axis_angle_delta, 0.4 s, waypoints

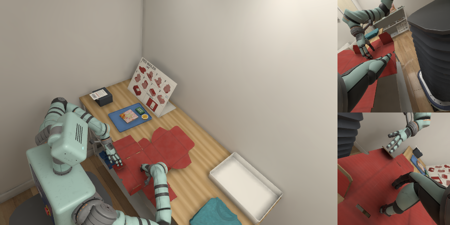R 431 -56 815, 0 1 -100, 6 100 1, 57, tips 13 5 105, 18 74 105, 4 74 105. L 307 158 821, -29 -2 -96, -30 95 6, 26, tips 46 -88 62, 23 -120 81, 3 -131 80. Base. Camera 4 -562 2012, 52 48 -70, 75 -65 11

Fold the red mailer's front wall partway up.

right position: 0.1 0.0 -0.8; rotation: -0.64 0.49 -0.59 0.5; gripper: 5.9; thumb: 0.0 0.2 0.0; index: 0.0 0.0 0.0; middle: -0.1 0.8 0.1
left position: 0.1 4.7 -0.1; rotation: -0.64 -0.75 -0.14 13.0; gripper: 2.5; thumb: -0.1 0.0 0.0; index: 0.0 -0.1 -0.1; middle: 0.0 0.2 0.5
base: 0.0 0.0 0.0
